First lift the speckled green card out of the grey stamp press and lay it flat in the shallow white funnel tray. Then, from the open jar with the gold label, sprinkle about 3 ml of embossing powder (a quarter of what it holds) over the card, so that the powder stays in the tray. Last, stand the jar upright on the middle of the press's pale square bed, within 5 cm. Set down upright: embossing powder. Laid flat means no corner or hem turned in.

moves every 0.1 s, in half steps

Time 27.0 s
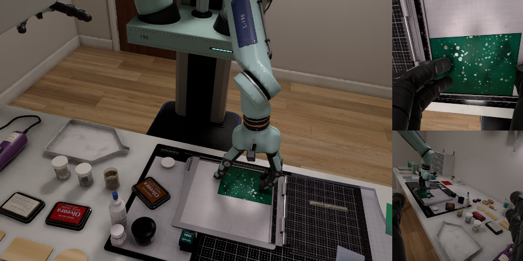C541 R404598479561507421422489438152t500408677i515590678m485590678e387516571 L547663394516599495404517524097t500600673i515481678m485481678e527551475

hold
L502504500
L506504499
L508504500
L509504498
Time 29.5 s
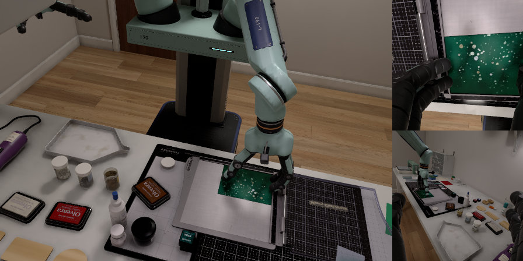C541 R404598479561507421422489438152t500408677i515590678m485590678e387516571 L554662393514599495404515524098t500602672i515481678m485481678e532551473

L477484503
L457492510
L460500508
L474506505
L489506504
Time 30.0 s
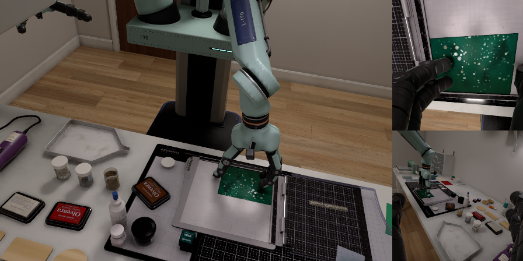C541 R404598479561507421422489438152t500408677i515590678m485590678e387516572 L546662394516599494404517524097t500600673i515481678m485481678e527550476

L496502501
hold
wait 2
Lt500501500
hold
hold
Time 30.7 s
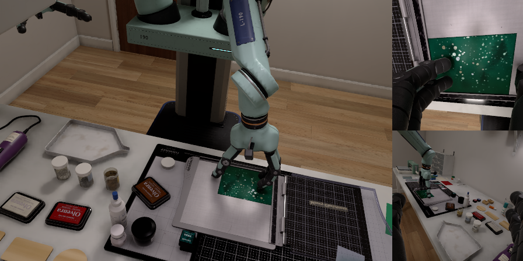C541 R404598479561507421422489438152t500408677i515590678m485590678e387516571 L546662394516599494404517524098t500601673i515481678m485481678e526550476

Lt500498501
hold
hold
Lt500501500
hold
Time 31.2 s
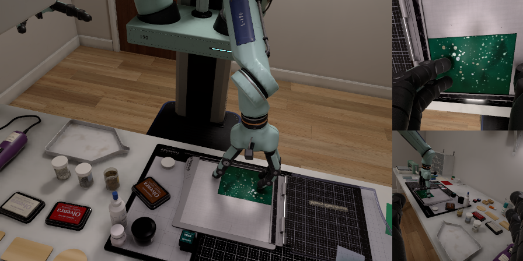C541 R404598479561507421422489438152t500408677i515590678m485590678e387516571 L546662394516599494404517524097t500600673i515481678m485481678e526550476

hold
L500502500t500499500
L500504500
L502504500
L502504500t500501500
hold
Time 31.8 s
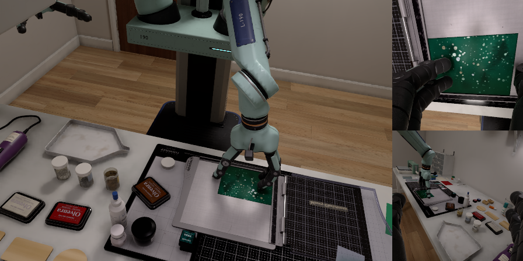C541 R404598479561507421422489438152t500408677i515590678m485590678e387516571 L546662394516599494404517524096t500600673i515481678m485481678e526550476

L500504500
L500504500
L500504500t500501499
L502504500t500502498
L504506499
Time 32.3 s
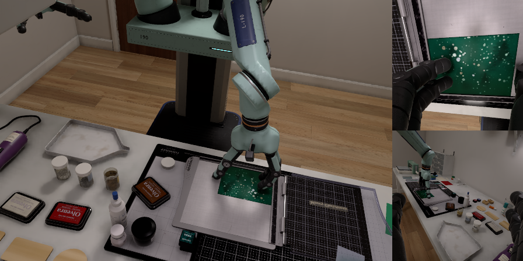C541 R404598479561507421422489438152t500408677i515590678m485590678e387516571 L546663394515599494404516524098t500601673i515481678m485481678e527551475

L504504499t500501499
L504504499
L506504499
L506504499
L506504499
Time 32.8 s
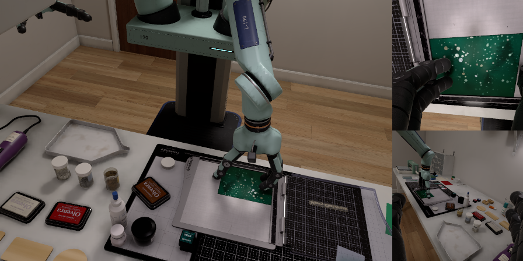C541 R404598479561507421422489438152t500408677i515590678m485590678e387516571 L547664394515599495404516524101t500604670i515481678m485481678e528551475

L504504499
hold
hold
L502504500
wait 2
L504504499
L504506499
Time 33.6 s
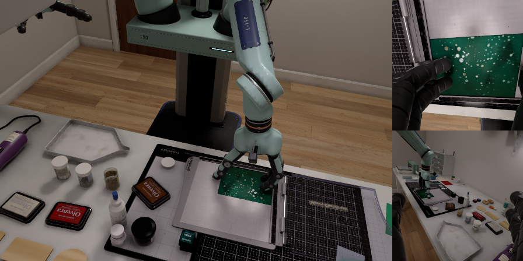C541 R404598479561507421422489438152t500408677i515590678m485590678e387516571 L548664394514599495404515524102t500605670i515481678m485481678e528551474

hold
hold
L504504499
L506504499
hold
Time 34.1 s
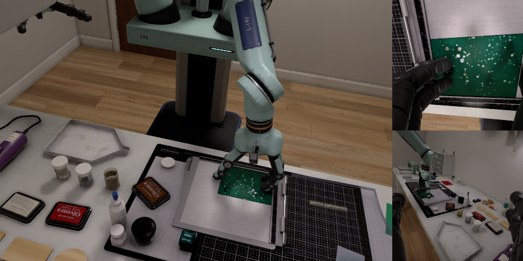C541 R404598479561507421422489438152t500408677i515590678m485590678e387516571 L548664394514599495404515524103t500606669i515481678m485481678e529551474

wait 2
L504506499
hold
L506508499
hold
L506508499
L506506499
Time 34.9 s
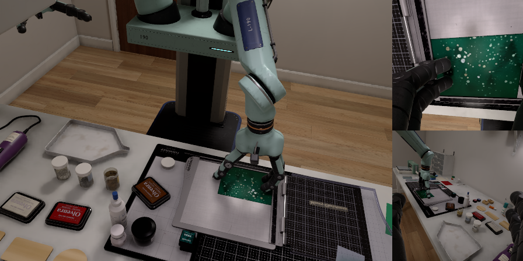C541 R404598479561507421422489438152t500408677i515590678m485590678e387516571 L548664394514599495404514524104t500607668i515481678m485481678e530551474

L509506498
L509506498
L511506498
hold
L511504498
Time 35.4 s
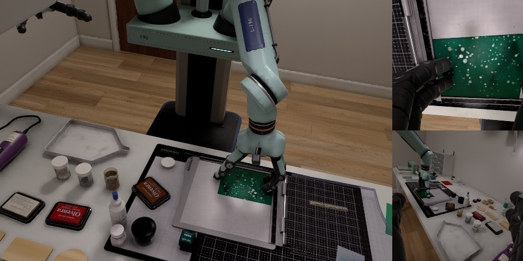C541 R404598479561507421422489438152t500408677i515590678m485590678e387516571 L549665393513599495404514524105t500609668i515481678m485481678e530552474

hold
L511504498
L511506498
L513506498
L513504498
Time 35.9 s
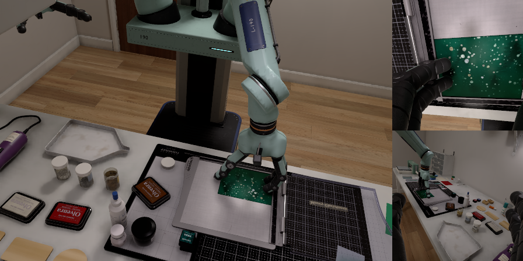C541 R404598479561507421422489438152t500408677i515590678m485590678e387516571 L550665393514599495404514524106t500610667i515481678m485481678e531552473

L511504498
hold
hold
L509502498498500491500
L509500498496500487500
L508498500496500487500
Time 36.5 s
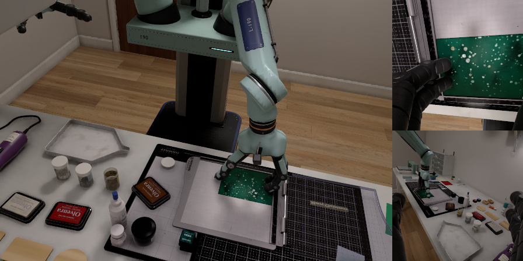C541 R404598479561507421422489438152t500408677i515590678m485590678e387516571 L550664393516599494404517524107t500611666i515481678m485481678e529552474

L508500500496500487500
L509500498497498485500
L511500498
L511502498498500489500
L513506498
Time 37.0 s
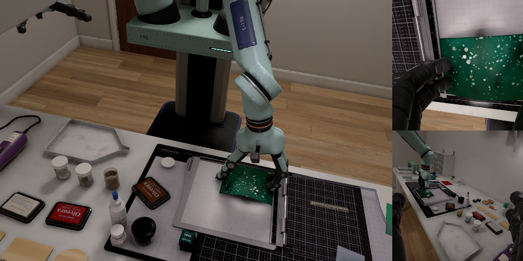C541 R404598479561507421422489438152t500408677i515590678m485590678e387516571 L551663393521598493405522524107t500611666i515481678m485481678e526552475

hold
L513508498
hold
L513508498
hold
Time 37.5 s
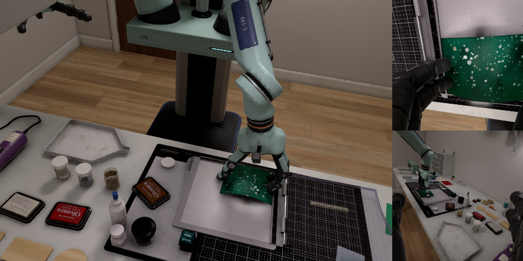C541 R404598479561507421422489438152t500408677i515590678m485590678e387516571 L551663393521598493405522524108t500611666i515481678m485481678e527552475

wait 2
L511504498
L513502498
L513502498
L513502498
L513502496
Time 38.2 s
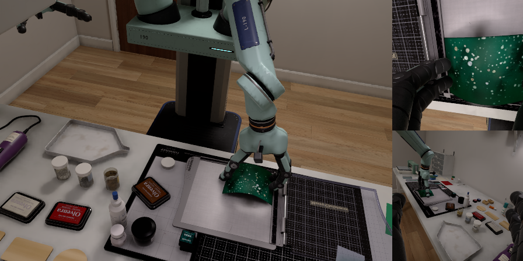C541 R404598479561507421422489438152t500408677i515590678m485590678e387516571 L553662393521597493405522523106t500610667i515481678m485481678e527552475

L513500496
L513502496
L513502496
L515502497
L515504497
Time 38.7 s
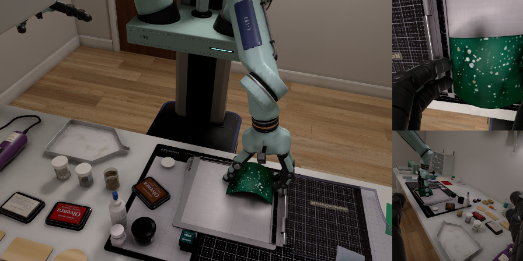C541 R404598479561507421422489438152t500408677i515590678m485590678e387516571 L555662392522597493406523524105t500608668i515481678m485481678e528552474

L515504497500500498500
L515506497500500500500
L515506497500500500500
L513506498500500502500
L511506498
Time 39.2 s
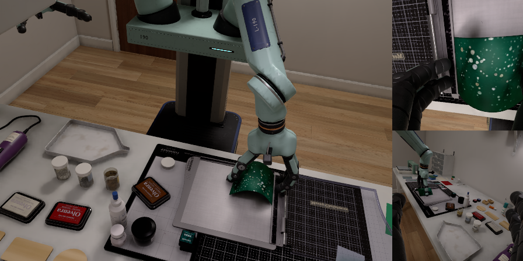C541 R404598479561507421422489438152t500408677i515590678m485590678e387516571 L557663392519598493405520524104t500607668i515481678m485481678e531552473

L511506498500500500500
hold
hold
hold
Lt500495502
hold
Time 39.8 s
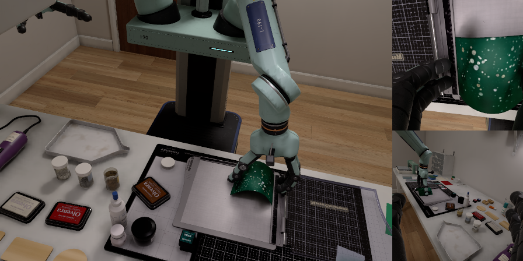C541 R404598479561507421422489438152t500408677i515590678m485590678e387516571 L558663392518598494405519524103t500607668i515481678m485481678e533552473

hold
Lt500496502
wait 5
L504500499500500500500
L504496499
L504496499500498500500
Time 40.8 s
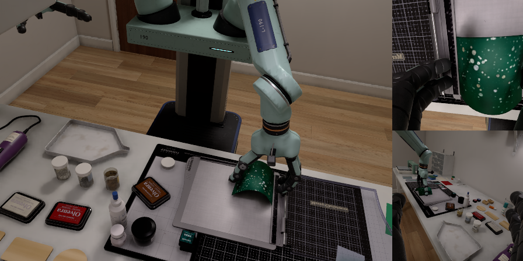C541 R404598479561507421422489438152t500408677i515590678m485590678e387516571 L558663391517598494405518524102t500606668i515481678m485481678e533551472

Lt500497501
L500500498500500500500
hold
L500500500
Lt500485506
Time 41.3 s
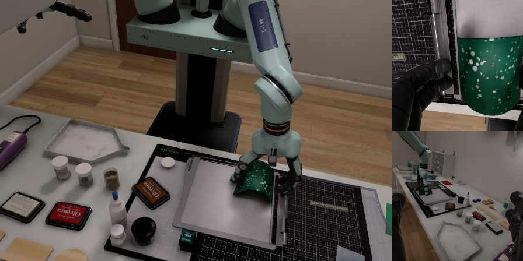C541 R404598479561507421422489438152t500408677i515590678m485590678e387516571 L558663391517598494404518524100t500603669i515481678m485481678e534552472

Lt500483506
Lt500483506
Lt500480505
Lt500478505
Lt500477504
